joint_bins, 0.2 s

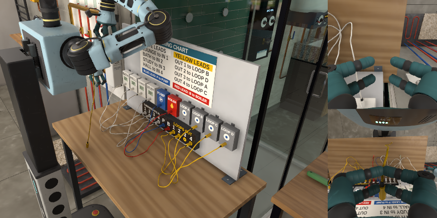R joints 108 27 -66 119 133 -105 15, 239 -49 576, -20 1 -98, 1 100 0, 0, tips 19 -4 108, 19 6 108, -19 11 107, -19 -11 107. L joints 80 81 -112 120 70 -62 -46, 360 341 203, 4 0 -100, 0 100 0, 24, tips 19 20 109, 19 -20 109, -19 -20 109, -19 20 109. Torso joints 922. Base. Camera -268 -1089 884, 55 68 -49, 78 -62 1

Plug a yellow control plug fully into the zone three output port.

136 123 134 116 136 120 128 0 128 128 128 128 128 128 128 128 128 128 128 128 128 128 128 128 128 128 128 54 128 128 128 128 128 128 128 128 128 128 128 128 128 128 128 128
